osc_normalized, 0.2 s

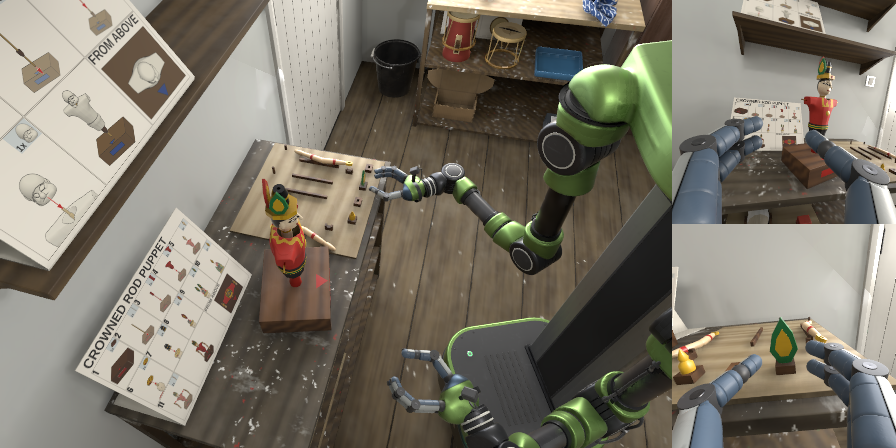R 434 -535 798, 91 -42 -1, -42 -91 0, 48, tips 0 -33 146, 12 32 147, -12 32 146. L 521 130 997, 80 -56 20, -57 -82 1, 46, tips 0 32 146, 12 -31 147, -12 -31 146. Base. Camera 662 423 1877, -6 -60 -80, -99 14 -4

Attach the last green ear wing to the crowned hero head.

[0.058, -0.024, 0.002, 0.000, 0.000, 0.000, 0.24, 0.000, 0.000, 0.000, 0.000, 0.000, 0.000, 0.000, 0.000, 0.000, 0.000, 0.000, 0.000, 0.000, 0.000, 0.000, 0.26, 0.000, 0.000, 0.000, 0.000, 0.000, 0.000, 0.000, 0.000, 0.000, 0.000, 0.000, 0.000]
